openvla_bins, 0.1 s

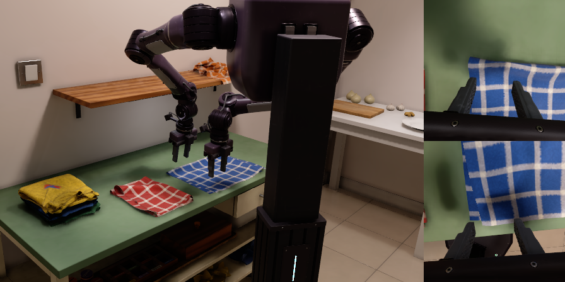R 20 113 1606, -5 91 41, 68 -27 68, 56. L -126 63 1730, -14 86 48, 68 -27 68, 51. Base. Camera 1492, 4 -94 -33

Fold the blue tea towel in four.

128 128 128 128 128 128 129 128 128 128 128 128 128 119 124 134 128
